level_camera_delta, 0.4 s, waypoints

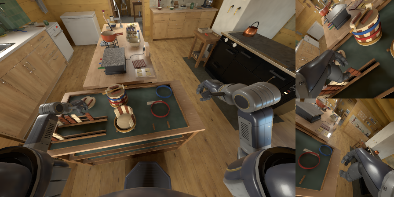R 270 383 322, 0 98 21, 1 -21 98, 23, tips 15 28 124, 24 66 125, 7 66 125, -10 40 66, -22 39 59. L -451 610 366, 0 100 -1, 7 -1 -100, 23, tips 15 -28 124, 24 -66 126, 6 -65 125, -10 -41 66, -22 -40 59. Base. Head 0 52. Camera 771, 0 78 62, 100 0 0

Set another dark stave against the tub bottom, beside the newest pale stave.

R500500500t500500500i500500500m500500500r500501499l500500500 L500530500500490501501t500500500i500499500m500500500r500500500l500500499 B500500500
